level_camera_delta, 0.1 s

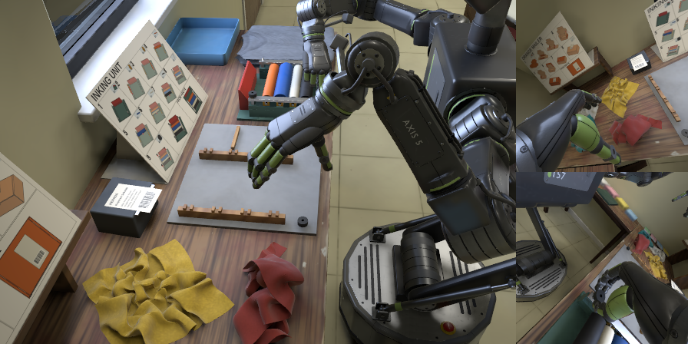R 147 721 1131, -1 100 0, 12 0 -99, 17, tips 15 29 124, 24 60 125, 6 62 125, -10 42 56, -22 41 51. L 31 500 553, -1 100 0, 99 1 10, 96, tips 15 12 123, 21 -106 124, 4 -106 125, -13 -107 122, -28 -104 102. Base. Camera 829, -3 67 74, 100 5 0

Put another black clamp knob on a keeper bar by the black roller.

R500504499500500500485t501514496i498494498m500494498r500500500l501500500 L500500500
